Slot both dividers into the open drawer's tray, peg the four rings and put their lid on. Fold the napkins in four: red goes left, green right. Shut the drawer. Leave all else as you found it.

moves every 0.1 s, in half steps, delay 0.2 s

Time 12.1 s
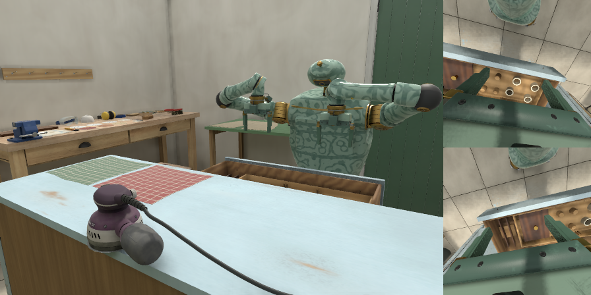C514 R538566583500600500582500443110e502532642 L610574536500600500583500445110e673526501

R481516487500548500492 L514504448517456504490
R475520483500564500500 L516504432521444504500
R471524478501576502490 L518506418526434504489
R465528474501586502500 L520506406527426506500
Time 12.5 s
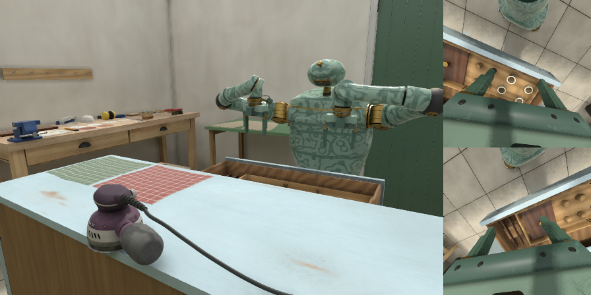C514 R536568582500600500570500428094e502534641 L612575530498600507592505460091e682530500

R464530472498592501490 L520506402527424506489
R461530471498596501500 L520506402528422505500
R461530471501596502490 L518506402528424503492
R461532471501598502500 L515504406526428504500
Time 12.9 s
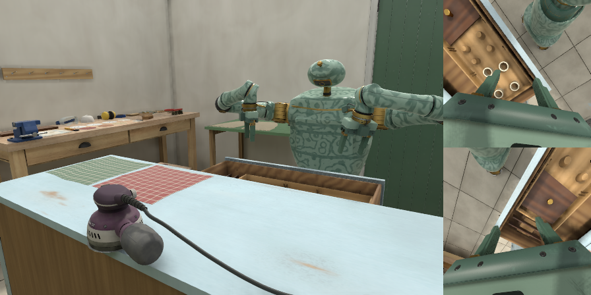C514 R528574576500600500509500400075e501538639 L617577509484596524598511519069e696539500

R461532471499598503491 L514504417521436504495
R459532472498598501500 L512502433517448504500
R461532471498596501490 L508502448514460503500
R462530473500596500500 L504502465510474502500
